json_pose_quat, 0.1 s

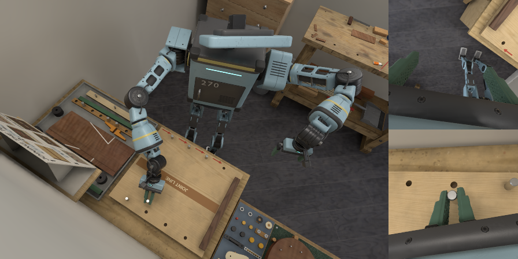R 691 -232 92, 68 -6 -73, -9 -100 0, 15. L 415 351 321, 0 0 -100, 0 -100 0, 110. Base. Camera 891 -70 1267, -48 -1 -88, -18 98 9
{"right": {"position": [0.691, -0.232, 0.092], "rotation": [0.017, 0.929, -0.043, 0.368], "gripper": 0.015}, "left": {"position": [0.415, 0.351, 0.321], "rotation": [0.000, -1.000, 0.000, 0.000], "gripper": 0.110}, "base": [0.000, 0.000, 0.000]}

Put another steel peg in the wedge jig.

{"right": {"position": [0.716, -0.235, 0.084], "gripper": 0.000}}
